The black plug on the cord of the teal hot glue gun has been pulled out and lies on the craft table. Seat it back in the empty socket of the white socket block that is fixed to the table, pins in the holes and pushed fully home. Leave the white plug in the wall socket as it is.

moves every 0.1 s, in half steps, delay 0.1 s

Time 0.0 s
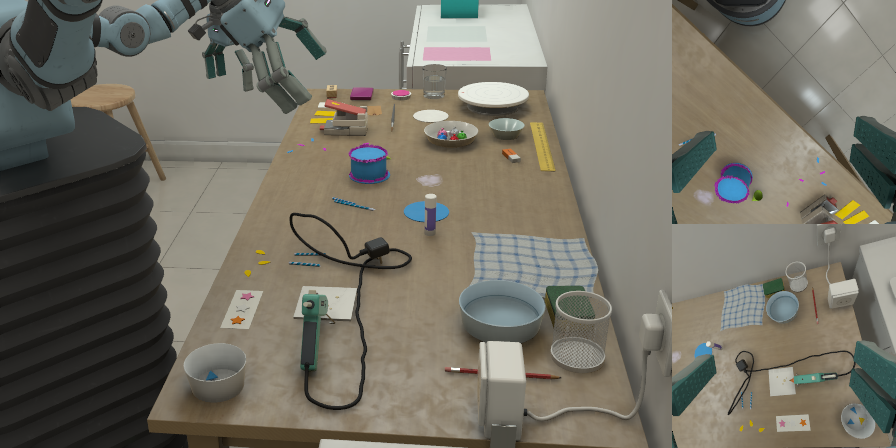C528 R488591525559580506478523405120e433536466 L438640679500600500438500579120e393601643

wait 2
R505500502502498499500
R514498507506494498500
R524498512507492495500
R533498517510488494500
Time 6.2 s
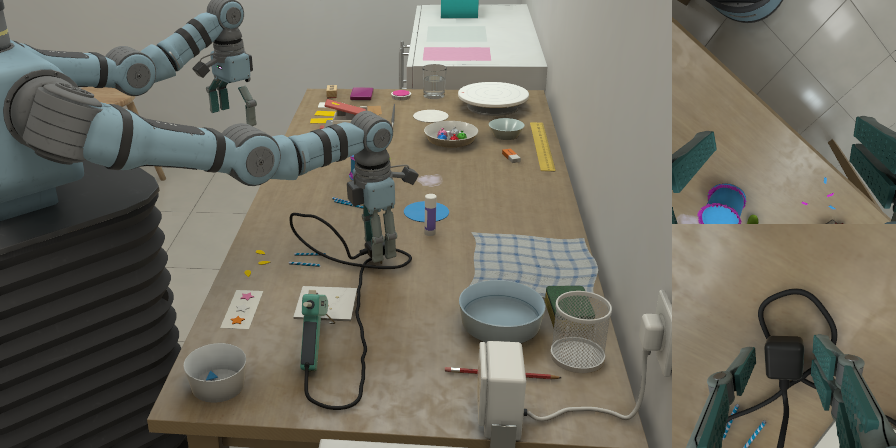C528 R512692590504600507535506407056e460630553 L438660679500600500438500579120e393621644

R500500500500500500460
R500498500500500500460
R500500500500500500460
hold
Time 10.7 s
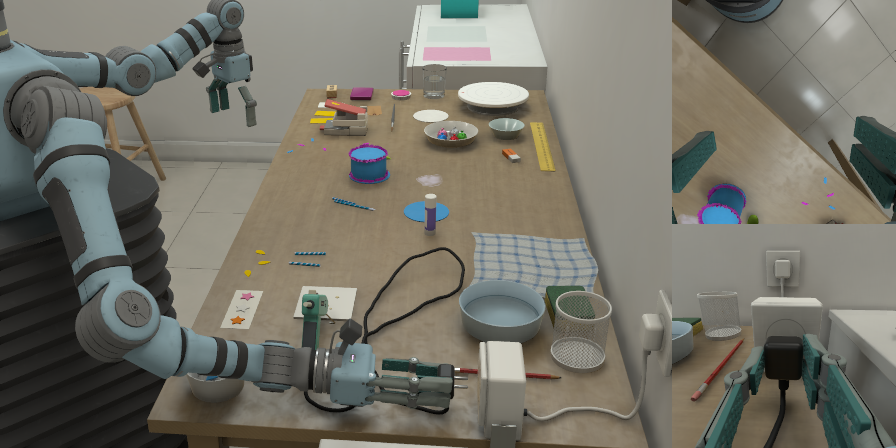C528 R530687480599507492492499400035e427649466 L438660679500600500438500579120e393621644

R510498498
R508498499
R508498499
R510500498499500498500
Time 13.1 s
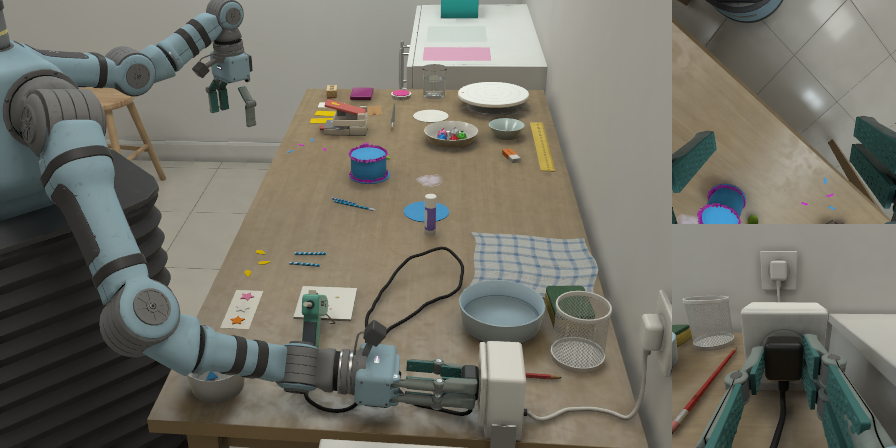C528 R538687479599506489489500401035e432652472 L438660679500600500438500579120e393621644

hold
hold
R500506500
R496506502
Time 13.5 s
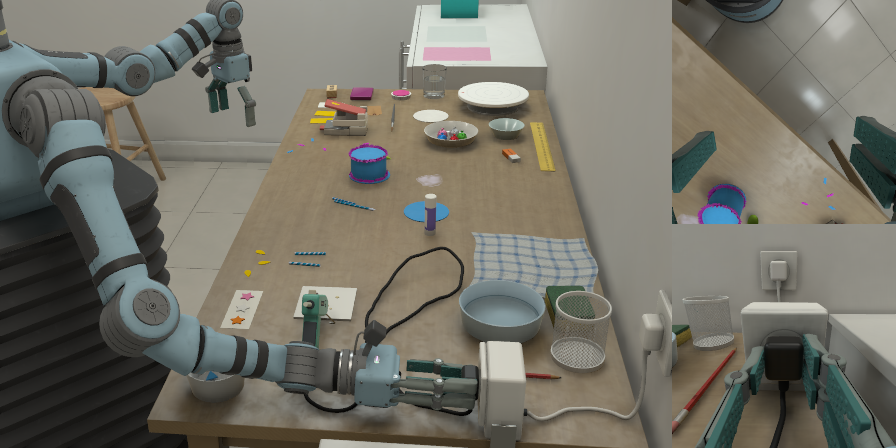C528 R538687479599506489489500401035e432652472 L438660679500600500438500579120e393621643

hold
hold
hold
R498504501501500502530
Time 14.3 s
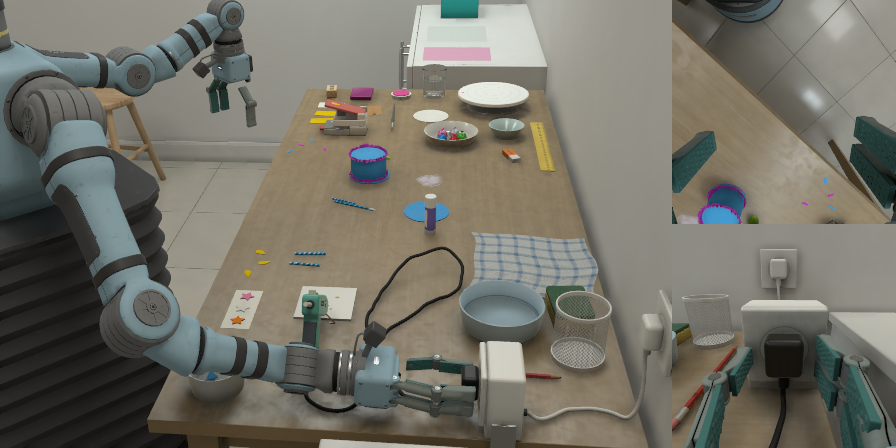C528 R538688479599506489489500401065e431652472 L438660679500600500438500579120e393621643

R481492501
R468484502
R458476503
R448464505
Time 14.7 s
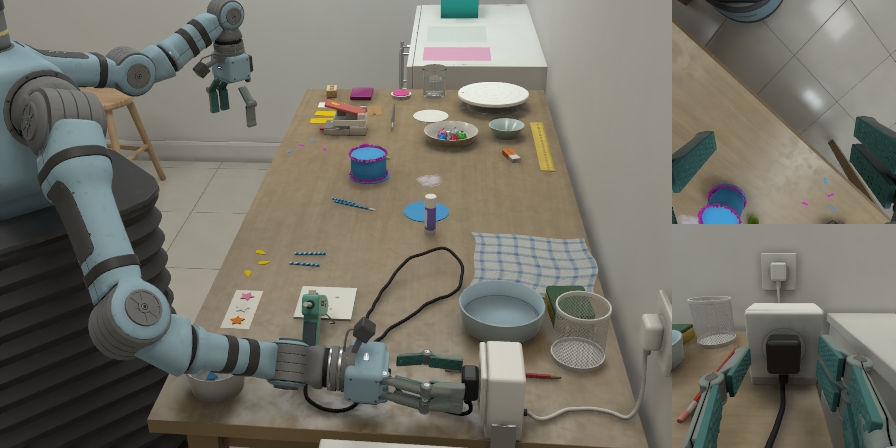C528 R532685480599507489489500401065e428648466 L438660679500600500438500579120e393621643

R446454505
R452452505
R460456504
R473466503
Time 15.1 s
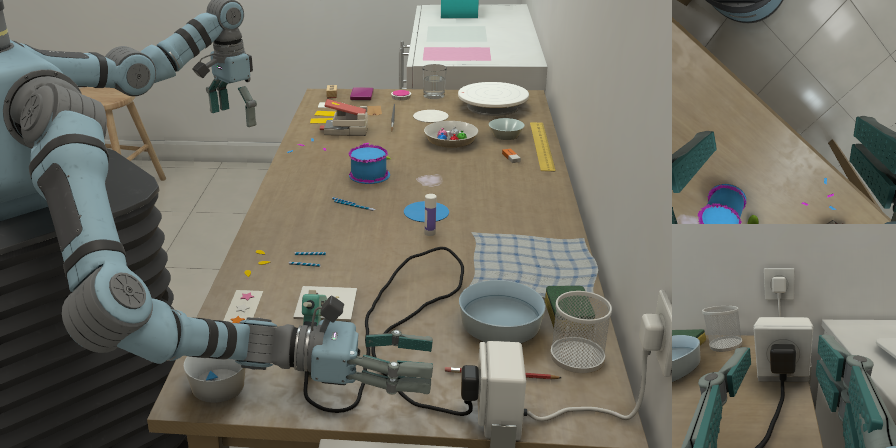C528 R521676481599507489489500401065e427635456 L438660679500600500438500579120e393621643

R484476502
R494486500499500498500
R498494501
hold
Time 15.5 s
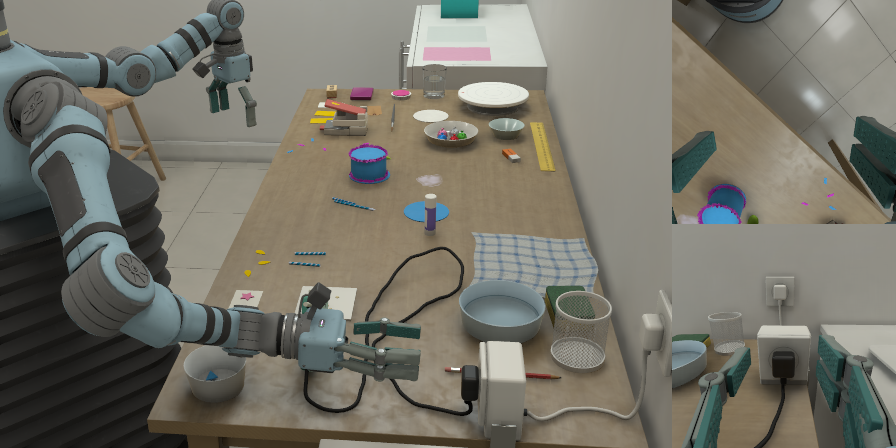C528 R519673481599507490490500401065e429630454 L438660679500600500438500579120e393621643

hold
hold
hold
hold
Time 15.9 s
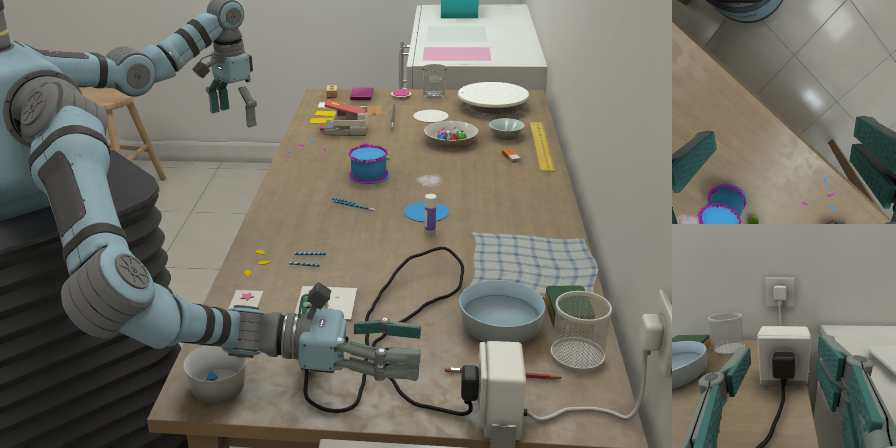C528 R519673481599507490490500401065e429631454 L438660679500600500438500579120e393621643

hold
hold
hold
hold
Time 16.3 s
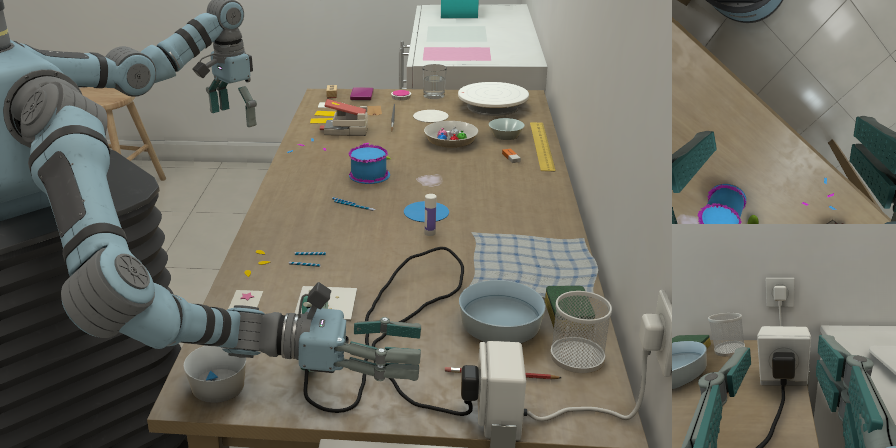C528 R519673481599507490490500401065e429631455 L438660679500600500438500579120e393621643

hold
hold
hold
hold
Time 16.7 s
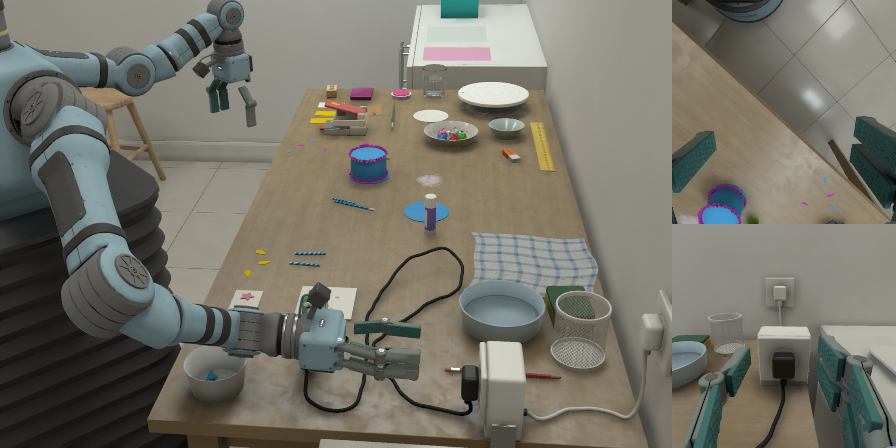C528 R519673481599507490490500401065e429631455 L438660679500600500438500579120e393621643

done
